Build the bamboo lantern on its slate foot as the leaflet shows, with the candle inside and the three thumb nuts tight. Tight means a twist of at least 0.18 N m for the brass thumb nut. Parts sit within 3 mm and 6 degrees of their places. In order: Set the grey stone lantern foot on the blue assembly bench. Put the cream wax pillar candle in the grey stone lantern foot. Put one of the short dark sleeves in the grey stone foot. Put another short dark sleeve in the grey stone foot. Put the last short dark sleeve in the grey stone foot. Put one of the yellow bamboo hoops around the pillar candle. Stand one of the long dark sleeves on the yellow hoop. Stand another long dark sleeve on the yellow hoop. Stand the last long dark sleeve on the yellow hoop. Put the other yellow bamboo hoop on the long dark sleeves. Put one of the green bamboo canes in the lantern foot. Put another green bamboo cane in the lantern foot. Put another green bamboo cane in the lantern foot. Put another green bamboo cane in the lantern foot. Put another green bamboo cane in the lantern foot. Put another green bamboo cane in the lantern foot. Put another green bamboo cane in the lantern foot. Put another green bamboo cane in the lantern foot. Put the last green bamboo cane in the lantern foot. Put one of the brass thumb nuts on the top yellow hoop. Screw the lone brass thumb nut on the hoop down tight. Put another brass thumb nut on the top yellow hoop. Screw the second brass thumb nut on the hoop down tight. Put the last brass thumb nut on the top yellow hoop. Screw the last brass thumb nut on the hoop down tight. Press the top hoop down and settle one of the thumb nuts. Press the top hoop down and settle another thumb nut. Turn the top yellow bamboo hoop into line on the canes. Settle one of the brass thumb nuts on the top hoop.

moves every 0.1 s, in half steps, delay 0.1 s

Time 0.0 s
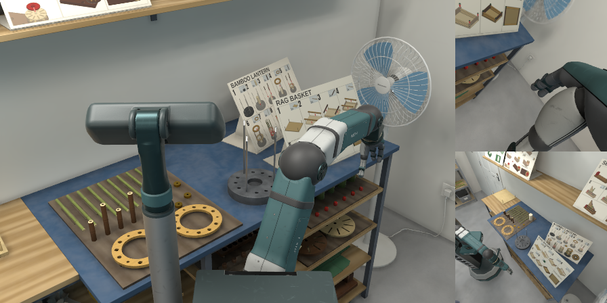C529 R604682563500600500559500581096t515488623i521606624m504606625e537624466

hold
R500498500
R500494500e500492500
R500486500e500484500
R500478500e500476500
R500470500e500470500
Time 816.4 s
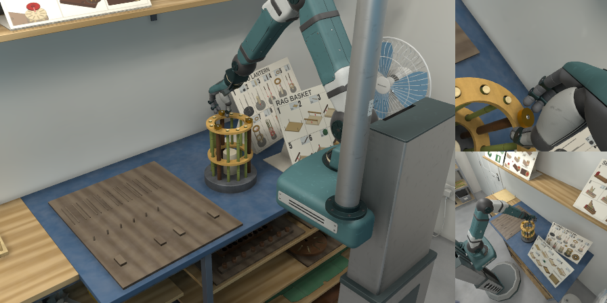C529 R490664627508599514427497568035t516522624i521571626m504572625e547552552

hold
R502502500t499504500i500495500m500496500
hold
Ri500494500m500496501
Rt500504501i500494500m500496501
Rt500503500i500494500m500495500
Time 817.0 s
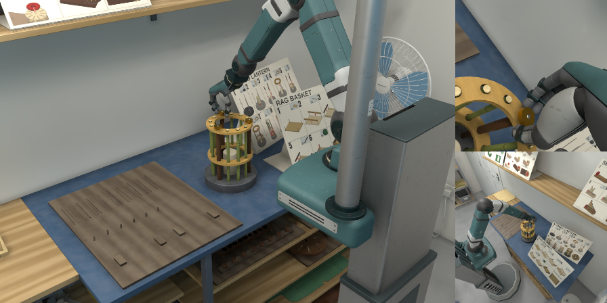C529 R490665627508599514427497568026t515525624i521566626m504568625e547552552

R500500500t500504500i500499499m500494499
Rt500505500m500494500
Rt500499500i500498499m500499500
Rt501513496i499488497m501496498
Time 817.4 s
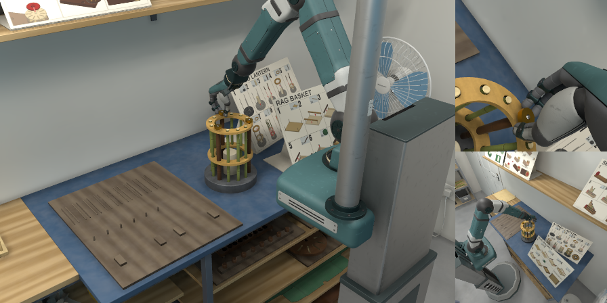C529 R490665628508599514427497568020t515529625i521565625m503563626e547552552

Rt503526490i499479493m501491495
Rt504534485i499473489m501487494
Rt504535484i499472488
hold
hold
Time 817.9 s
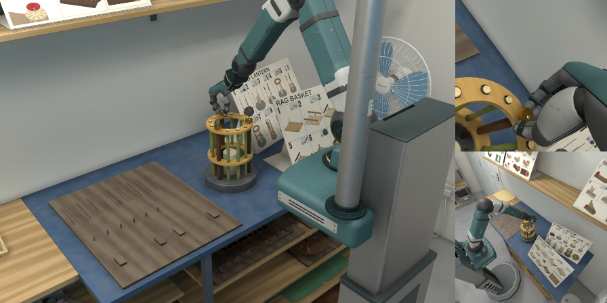C529 R490665627508599514427496568017t516531624i517563625m504563625e547552552

Rt503534484
hold
R500500498496506502500
R500500500492512506500
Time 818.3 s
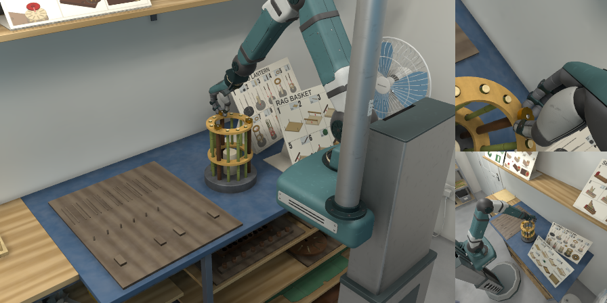C529 R490665628508599514427496568016t517531624i520564626m504562625e547552552

R500500500489520513500t501533485
R500498502487526515500t501530486i500474489m501489495
R502498502487528517500t501524491i500479492m501492496
R504500502487528519500t503525490m500491496
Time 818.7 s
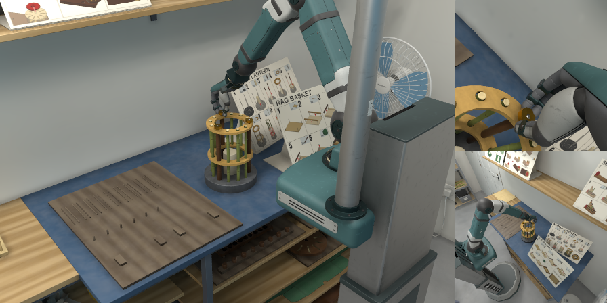C529 R490665627502600506437496578017t514531624i519563625m504563625e547552552

R506498502489530519500t506530488i502478491m500489496
R506498502489528519500t507533486i499477490m500488495
R504498502491528518500t508534485m501487495
R504500502493526518500
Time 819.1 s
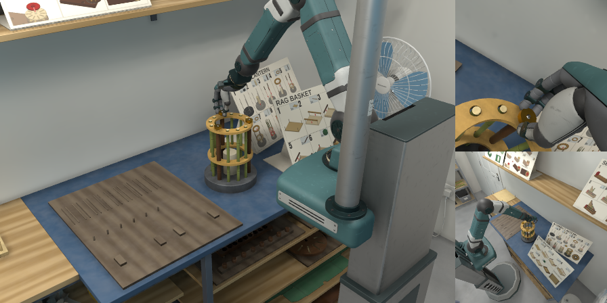C529 R490664628489599498456497589015t510531623i525559625m503563625e548552552

R504500502495516512500t511533485i493486493m501484494
hold
Rt514533485i494485493m501483493
Ri497482492
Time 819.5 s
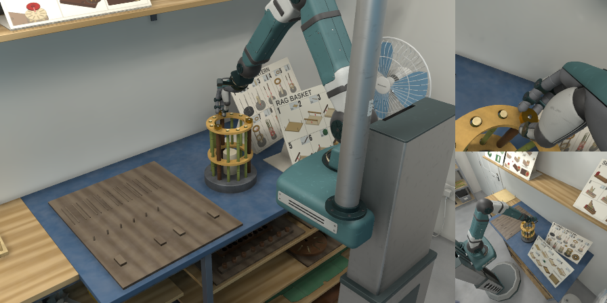C529 R489664627480598497467496594014t508532623i523557624m503565626e548552552

hold
hold
R502500500500500500500
Rt500525487i498482491m502477490
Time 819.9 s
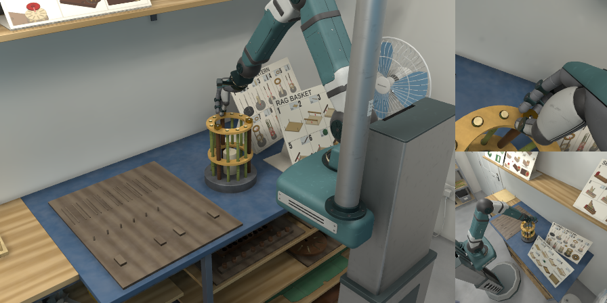C529 R489664628479598497467496594004t522540621i522554623m503565626e548552552

R504500494t497517491i498481491m501485494
hold
R504502492m502487495
R504502492t497518491i498478489m502486495
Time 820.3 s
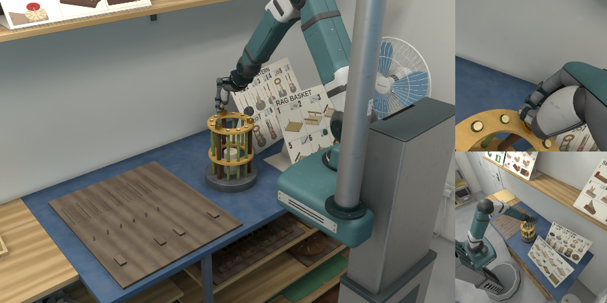C529 R489664628479598497467496594000t523549618i521554624m503560625e548552552

Rt496512493i498482491m501488495
Rt494495501i499497498m500498498
Rt493476505i501513501m500508500
Rt494471505i502518502m500511500
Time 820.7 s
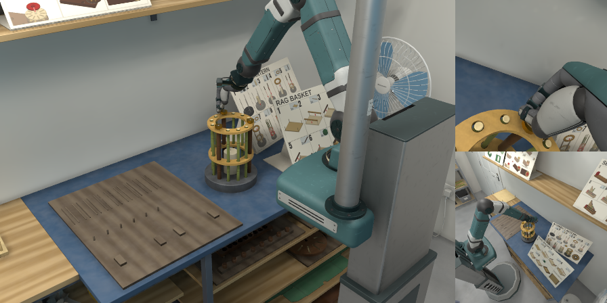C529 R489664628479598497467496594000t521549618i517556624m504561625e548552552

R508502496t492468506i501515502m501509500
Rt495481502m500505499
R500500502t499495501i501502500
Rt500502500i501500499m500499500
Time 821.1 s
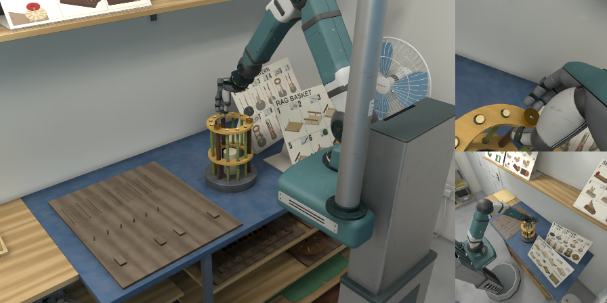C529 R490664627479598496467496594038t515519624i520573627m504572625e548552552

Ri501499499
hold
hold
Rt500501501i500499500
hold
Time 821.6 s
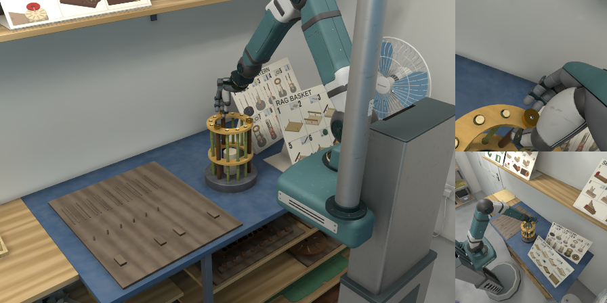C529 R490664628480598496467496594036t515521624i521572626m504572625e548552552

R502498502502496496500
R506498506504488490500t500501500
R504498506507478482500
R502498502511468477500
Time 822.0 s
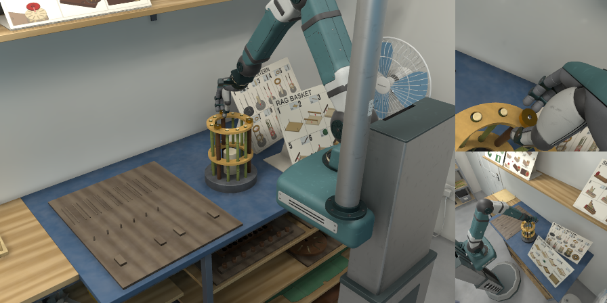C529 R491664628485599497461496592034t515522624i521571626m504572625e548552552

R498498498513464475500
R498498498515464477500
R498502496517464479500
R496504496517466481500
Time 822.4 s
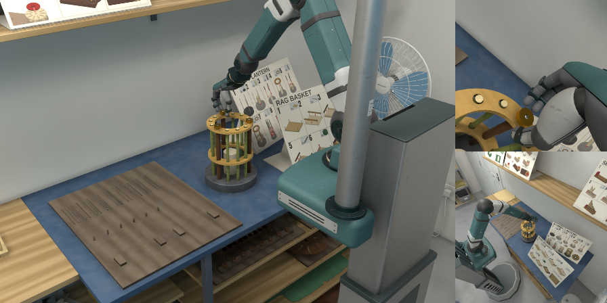C529 R491664629502600506438496578034t515522624i521571626m504572625e548552552

R496504496511476487500
hold
R500502500500498498500
Rt500501500i500498500m500499500
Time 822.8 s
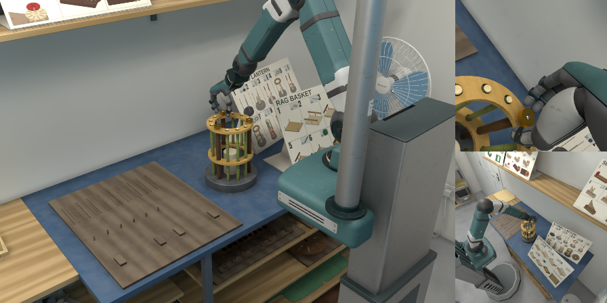C529 R491665628508599514427496569034t515522624i521571626m504572625e547552552

Rt500505500i500494500m500495500
hold
Rt500504500i500494500m500495500
Rt500504500i500494500m500495500
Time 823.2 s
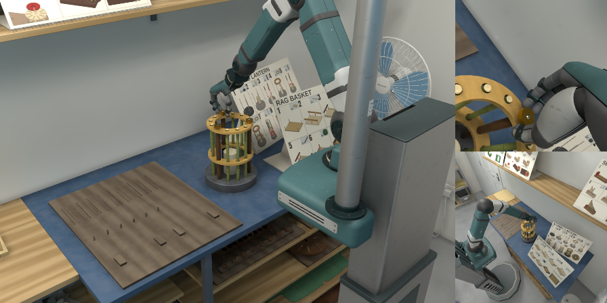C529 R491665628508599514427497569025t515526624i521566626m504567625e547552552

Rt500504500i500494500m500495500
Rt500504500i500499499m500495500
Rt500507498i499492497m500498499
Rt502522493i499483494m500494497
Rt503534485i499474489m500489494
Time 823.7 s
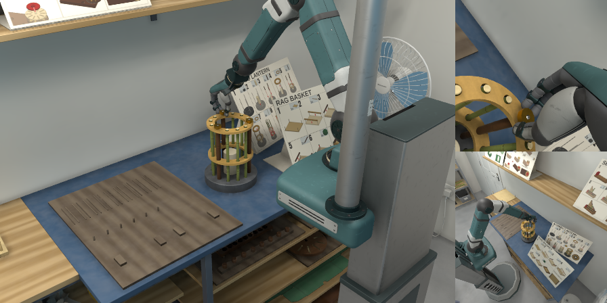C529 R491665628508599514427497569020t516529624i521564626m504564625e547552552

Rt504536483i499472488m500488494
Ri496470487m501489495
Rt499535484i493469486m501494498
Rm501491497
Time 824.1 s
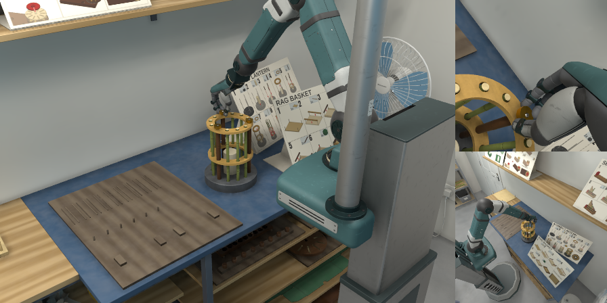C529 R491664629508599514428496569016t519532624i522565626m504561624e547552552

R496502494t499534484
R498500496
R498500498498504502500
R498500498494510504500
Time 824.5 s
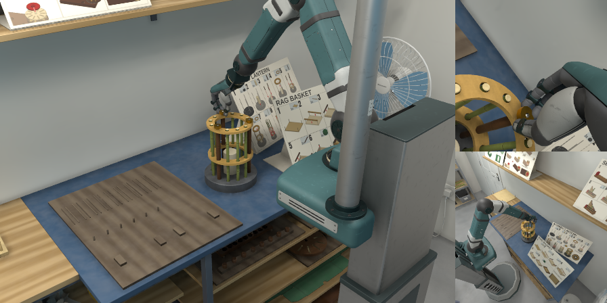C529 R491664629508599514428496569016t518532624i521565626m503561624e547552552

R500500500490516508500
R500500500487522513500
R500500500487528517500
R500500500487528519500
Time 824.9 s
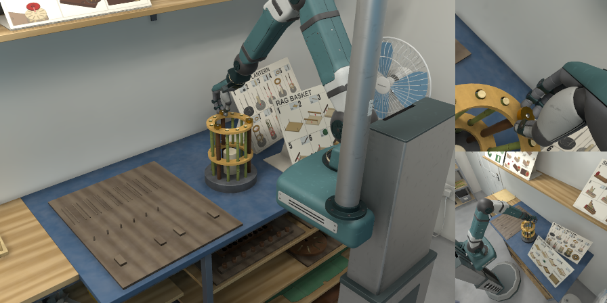C529 R491665628501600506438496579016t515532624i521564626m503562624e547552552

R500498500489528519500
R502498502489528519500
R502500502489528519500i498473488m502487495
R502500502491528520500
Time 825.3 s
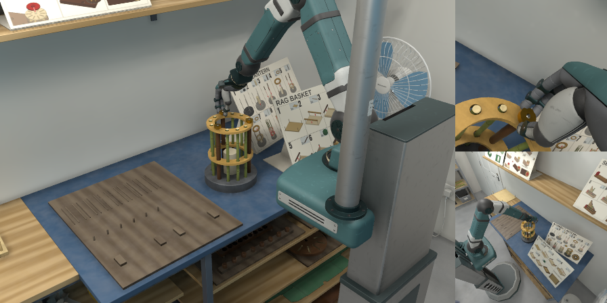C529 R491664628488599498457496590015t511532623i522562626m503563625e548552553

R502500500493520514500
Rt511534484
R502500500500502502500
hold
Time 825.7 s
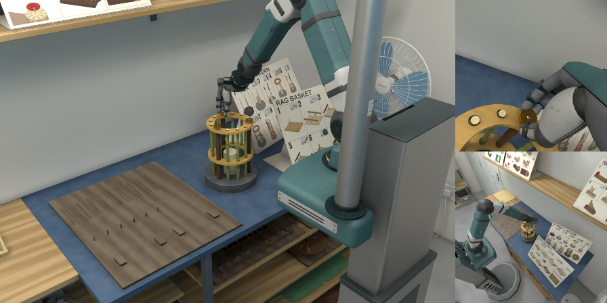C529 R490664629480598496468497595016t508532623i521561626m504564625e548552553

Rt513534484m500486494
Rt513533486i499476489
Rt506517495i499488496m500493498
Rt499500500i501500500m501500500
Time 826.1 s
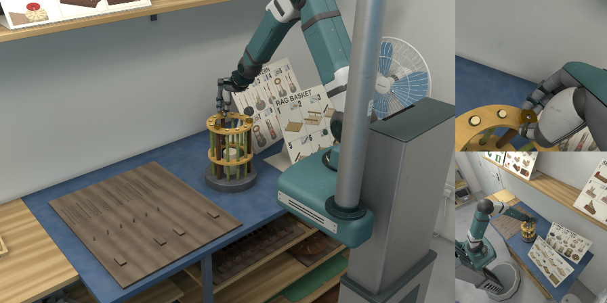C529 R490664628479598497468496595017t509531623i518562626m503564625e548552553

Rt500498500i502502500m501503500
Rt500496500i501504500m501505500
Rt503491500i500509499m500509500
Rt505492500i500509499m500508500
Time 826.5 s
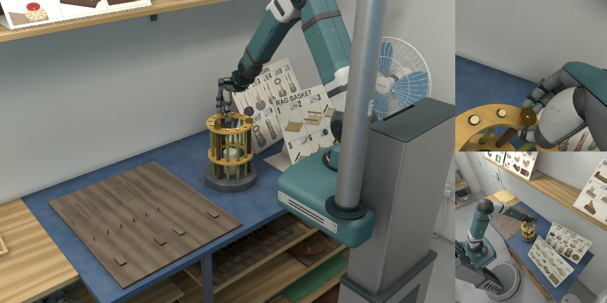C529 R491665628479598497468496595024t508528623i521565626m504568625e548552553

Rt505495501i500506500m500502500
Rt504499501i500501500
R498498498
hold
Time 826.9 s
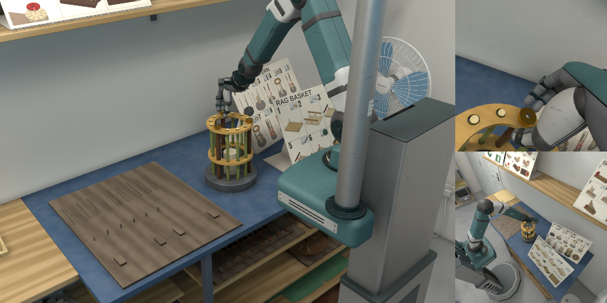C529 R491664628479598497468496595035t514521624i521572625m504572625e549552553

R500500500
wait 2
R500498500
R500496500500496496500
R498496500504486490500
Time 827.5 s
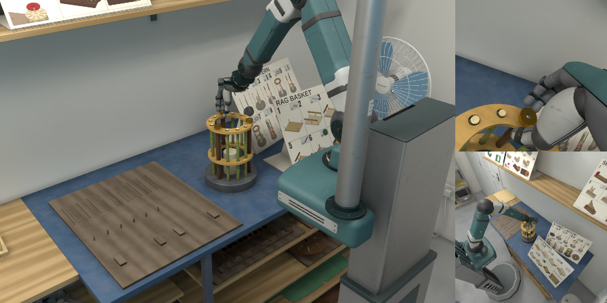C529 R491664628479598497468496595035t514522625i521572625m504571625e548552553

R496498498507474482500
R496500498511466477500
R496500496513464475500
R496500496515464477500
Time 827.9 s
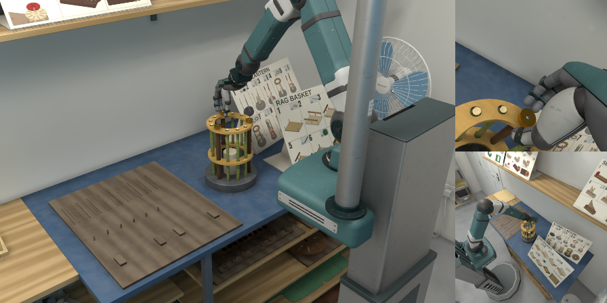C529 R491664628491600499452496588035t514522625i521572625m504571625e548552552

R498504496515466479500
R498504496511476485500
hold
hold
